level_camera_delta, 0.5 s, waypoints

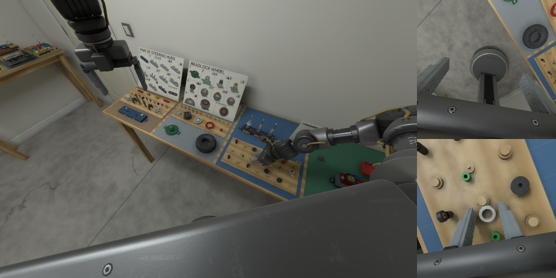R 264 701 367, -35 90 27, 61 0 79, 36. L -264 263 384, 0 100 0, 98 0 20, 110. Base. Camera 723, 0 82 58, 100 0 0

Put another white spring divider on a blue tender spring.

R501505500500500500483 L500500500 B500500500
